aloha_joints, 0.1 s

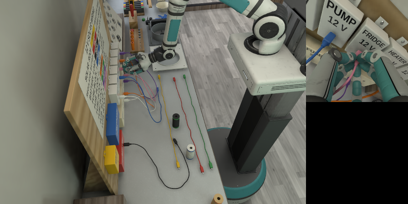R joints 27 58 113 -29 -62 113, 675 -191 245, 94 0 -35, -10 -95 -29, 12, tips 0 -15 145, 12 -4 144, 7 11 145, -8 10 144, -12 -4 144. Torso joints 922. Base. Camera 561 767 1059, -1 -65 -76, -100 8 -5
[0.470, 1.007, 1.970, -0.510, -1.074, 1.972, 0.07, 0.000, -0.015, 0.145, 0.012, -0.004, 0.144, 0.007, 0.011, 0.145, -0.008, 0.010, 0.144, -0.012, -0.004, 0.144, 0.922, 0.000, 0.000, 0.000]

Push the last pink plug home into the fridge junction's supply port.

[0.473, 1.001, 1.981, -0.512, -1.081, 1.969, 0.28, 0.000, -0.031, 0.146, 0.030, -0.009, 0.146, 0.018, 0.026, 0.146, -0.019, 0.025, 0.146, -0.030, -0.010, 0.147, 0.922, 0.000, 0.000, 0.000]
